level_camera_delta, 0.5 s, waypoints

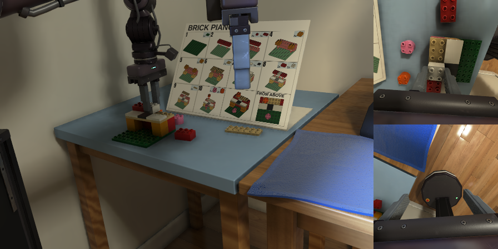R 71 121 534, 0 100 0, -11 0 -99, 110. L -127 291 962, 0 100 0, -58 0 -82, 31. Base. Camera 1129, -3 35 94, 100 9 0

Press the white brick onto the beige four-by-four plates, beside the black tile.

R500500499 L500517500501499500469 B500500500
